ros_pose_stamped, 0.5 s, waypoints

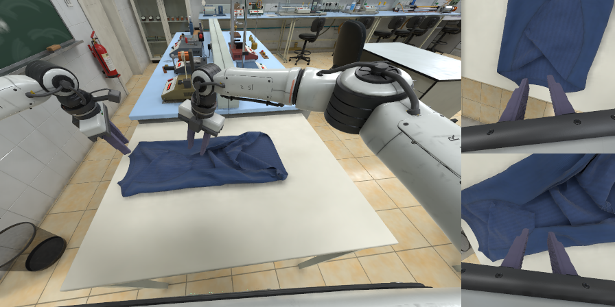R 544 98 931, 7 26 -96, -40 -87 -27, 38. L 558 355 942, 20 -1 -98, -90 -41 -18, 38. Base. Head -3 48. Camera 149 -4 1334, 67 -4 -74, -5 -100 0
right_pose: {position: {x: 0.5437, y: 0.0979, z: 0.9311}, orientation: {x: -0.968, y: 0.210, z: -0.008, w: 0.138}}
right_gripper: {position: 0.0383}
left_pose: {position: {x: 0.5584, y: 0.3547, z: 0.9418}, orientation: {x: -0.835, y: 0.541, z: -0.084, w: 0.050}}
left_gripper: {position: 0.0377}
base: {forward: 0.0000, left: 0.0000, turn_left: 0.000}
head: {pan: -0.054, tilt: 0.838}

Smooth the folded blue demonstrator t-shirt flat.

right_pose: {position: {x: 0.5439, y: 0.0962, z: 0.9311}, orientation: {x: -0.968, y: 0.211, z: -0.008, w: 0.138}}
left_pose: {position: {x: 0.5597, y: 0.3530, z: 0.9426}, orientation: {x: -0.835, y: 0.541, z: -0.084, w: 0.051}}
base: {forward: 0.0000, left: 0.0000, turn_left: -0.251}
